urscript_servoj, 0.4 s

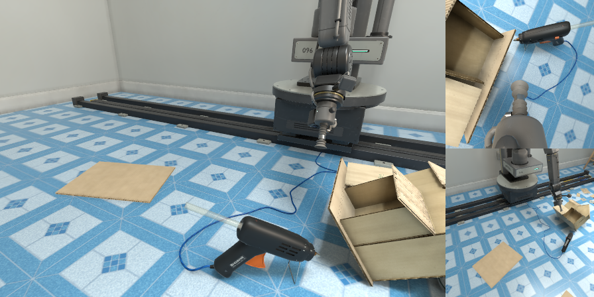R joints -5 67 6 98 11 -21 133, 613 94 211, 57 8 -81, 55 -78 30, 40. Torso joints 12. Base. Camera 1141 161 415, -80 -46 -39, -50 87 0
servoj([-0.0796, 1.1656, 0.1095, 1.7132, 0.1964, -0.3610, 2.3268])
rq_move(0)
set_torso([0.012])
set_base([0.000, 0.000, 0.0000])

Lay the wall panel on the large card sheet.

servoj([-0.2084, 1.0782, 0.1151, 1.8762, 0.3919, -0.2457, 2.4258])
set_torso([0.011])
